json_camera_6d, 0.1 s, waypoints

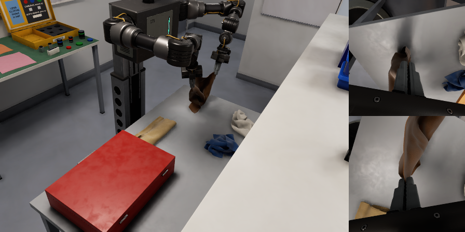R 101 -175 1508, 8 66 75, 100 -8 -3, 2. L 254 -269 1648, -24 91 33, 58 41 -70, 2. Base. Camera 941, 7 -80 -60
{"right": {"position": [0.101, -0.175, 1.508], "rotation": [-0.045, -0.746, 0.664, 0.996, -0.085, -0.028], "gripper": 0.002}, "left": {"position": [0.254, -0.269, 1.648], "rotation": [0.777, -0.025, 0.629, 0.582, 0.410, -0.702], "gripper": 0.002}, "base": [0.000, 0.000, 0.000]}

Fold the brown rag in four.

{"right": {"position": [0.103, -0.187, 1.474], "rotation": [0.070, -0.720, 0.691, 0.995, 0.005, -0.096], "gripper": 0.002}, "left": {"position": [0.250, -0.284, 1.618], "rotation": [0.751, -0.109, 0.651, 0.628, 0.419, -0.655], "gripper": 0.001}, "base": [0.000, 0.000, 0.000]}
